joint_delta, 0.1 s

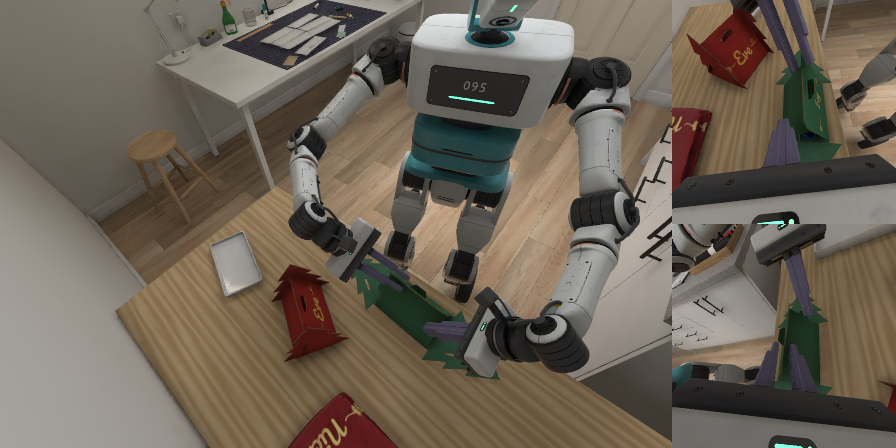R joints 61 28 -54 72 -77 80 -25, 529 -32 123, -13 74 -66, 81 -31 -50, 20. L joints 69 12 -46 39 -95 92 -84, 598 64 87, -13 -60 -79, -98 22 0, 0. Torso joints 350. Base. Camera 879 31 775, -54 -32 -78, -42 90 -9

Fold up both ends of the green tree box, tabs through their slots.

R513518510499514524497500 L524504501450505516463500 B500500500
